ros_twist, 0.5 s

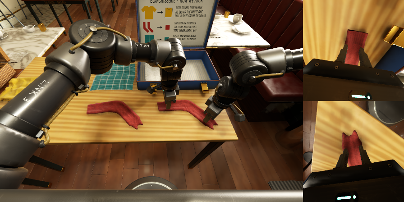R 438 -266 33, 4 4 -100, -67 74 0, 33. L 520 -81 33, 0 -5 -100, 100 8 0, 35. Base. Head 0 52. Camera 125 0 558, 61 0 -79, 0 -100 0

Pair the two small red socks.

right_twist: {linear: {x: 0.001, y: 0.001, z: -0.014}, angular: {x: 0.00, y: 0.00, z: 0.00}}
right_gripper: {position: 0.033}
left_twist: {linear: {x: 0.001, y: 0.000, z: -0.013}, angular: {x: 0.00, y: -0.01, z: 0.00}}
left_gripper: {position: 0.035}
cmd_vel: {linear: {x: 0.000, y: 0.000}, angular: {z: 0.000}}
head: {pan: 0.00, tilt: 0.00}
